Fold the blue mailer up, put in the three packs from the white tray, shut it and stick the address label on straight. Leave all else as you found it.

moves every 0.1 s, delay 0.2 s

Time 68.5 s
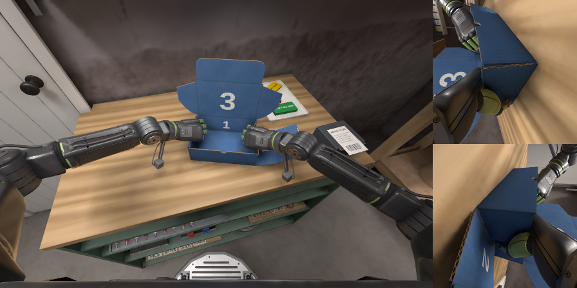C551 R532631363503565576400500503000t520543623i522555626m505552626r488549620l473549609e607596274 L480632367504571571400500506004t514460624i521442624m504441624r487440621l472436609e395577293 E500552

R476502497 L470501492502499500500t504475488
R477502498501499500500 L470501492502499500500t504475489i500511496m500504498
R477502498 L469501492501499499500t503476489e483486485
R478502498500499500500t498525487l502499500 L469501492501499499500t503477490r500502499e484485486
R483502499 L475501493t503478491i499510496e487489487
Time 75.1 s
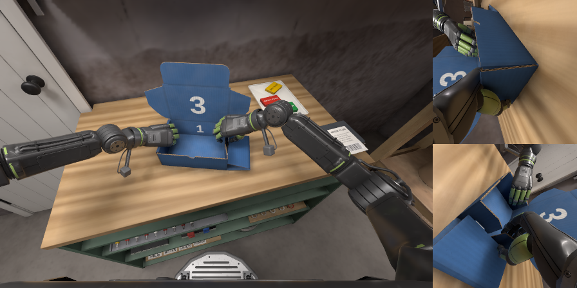C551 R510627358492594534401490503015t516538620i521567623m504570623r487573622l473575609e589596292 L456633363502571571400500502005t513462624i521442624m505441624r487440621l473437609e381567283 E500552

R504509499491502493500t498469509i500510504
R506510498490502493500i500508503m500502502r500499500l500498500
R510508499493502496500t499490505i500497501m500496501r500495500l500495500 Lr500503499
R512506500497501501500t500493503i500492499r500495500l500495500 Li500505498m501502499
R512505500499499505500t500494503i500491499m500495500r500495500l500495500
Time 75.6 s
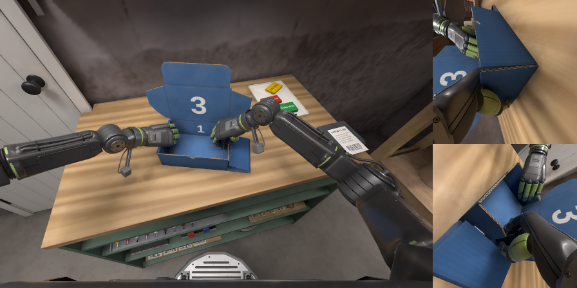C551 R510632357504597523400502507016t515539621i521571626m504570625r487571622l473573609e585594296 L456633363502571571400500503006t513461624i520441624m504440624r488440622l473437609e382567283 E500552

R509503501500499506500t500492504i500493500m500494500r500495500l500495500 Lt502486495
R508502501500499505500t500486505i500499500m500494500r500495500l500495500 Lt502485495i500506499
R508502500500499505500m500494499r500495500l500495500 Lt503484494i500506498
R508502500500500505500t499485504m500494500r500495500l500495500 Lr500504498
R508502500500500505500t499488504i500497500m500499500r500494500l500494500 Lt502485495
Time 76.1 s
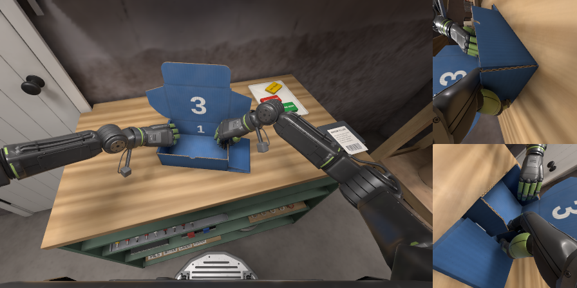C551 R511632357495598521400494505000t516547621i521564626m504560626r487562622l473564609e587596294 L456632363502571571400500503005t513461624i521442624m504440624r488440622l473437609e382567283 E500552

R508502501500499504500t501500500i500491497m500497498r500495500 Lt502486495
R508502501t502512495i499485495m500494496 Lr500503499
Rt503519490i499481493m501491496
Rt502517491m501491496
Ri499480493m501490496r501494498l500499500
